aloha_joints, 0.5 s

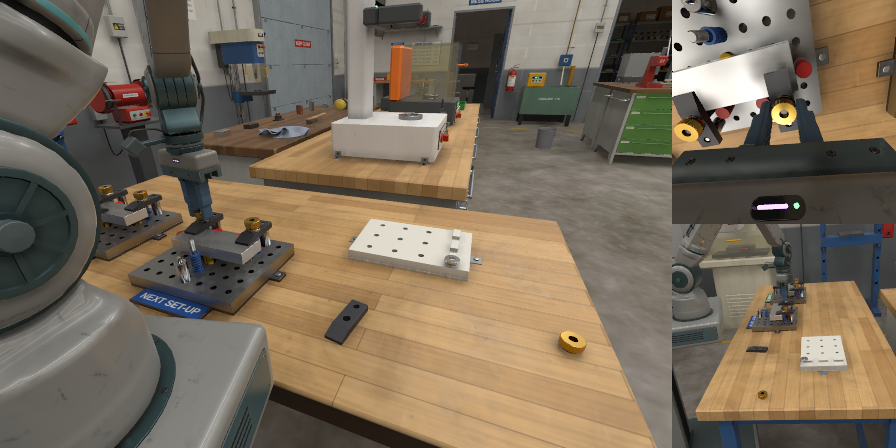R joints 13 32 34 121 -30 36 -114, 471 109 93, 0 -1 -100, 40 92 0, 26. Torso joints 543. Base. Camera -71 -238 342, 89 13 -44, 13 -99 -3
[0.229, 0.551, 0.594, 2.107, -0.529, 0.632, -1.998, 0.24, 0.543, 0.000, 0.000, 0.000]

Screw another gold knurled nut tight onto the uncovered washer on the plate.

[0.006, 0.497, 0.318, 2.106, -0.287, 0.576, -1.106, 0.00, 0.543, 0.000, 0.000, 0.000]
